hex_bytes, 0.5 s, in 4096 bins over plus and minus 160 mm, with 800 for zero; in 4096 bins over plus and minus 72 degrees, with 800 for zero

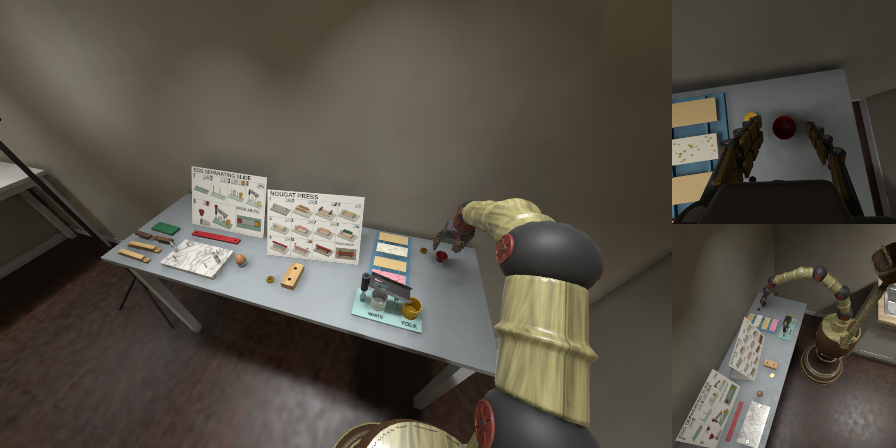R 468 712 638, 13 94 33, 93 0 -38, 70. Camera 808, 0 67 74, 100 0 0

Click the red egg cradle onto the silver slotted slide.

7FB8018218137FF7E877E
